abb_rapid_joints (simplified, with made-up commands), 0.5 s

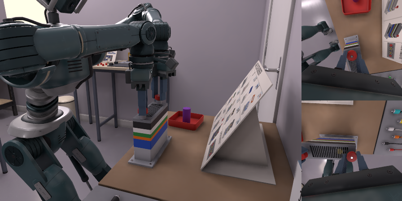R joints 104 52 -94 112 -79 93 53, 416 -209 170, 0 0 -100, 13 -99 0, 29. L joints 117 -1 -111 80 -59 76 127, 436 -66 170, 0 1 -100, 82 -57 -1, 28. Torso joints 354. Base. Camera 573 -823 393, -20 93 -30, 98 21 -1
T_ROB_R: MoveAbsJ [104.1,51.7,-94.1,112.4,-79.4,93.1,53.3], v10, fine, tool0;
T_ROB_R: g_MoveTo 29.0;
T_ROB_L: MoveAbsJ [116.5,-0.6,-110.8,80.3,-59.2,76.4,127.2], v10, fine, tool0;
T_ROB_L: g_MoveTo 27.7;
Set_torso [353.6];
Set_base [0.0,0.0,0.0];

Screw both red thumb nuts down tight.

T_ROB_R: MoveAbsJ [106.3,51.6,-96.9,112.2,-78.1,91.4,116.1], v30, fine, tool0;
T_ROB_R: g_MoveTo 20.4;
T_ROB_L: MoveAbsJ [110.6,1.3,-103.3,80.6,-67.4,81.8,67.1], v60, fine, tool0;
T_ROB_L: g_MoveTo 19.2;
Set_base [-0.1,-0.1,0.0];
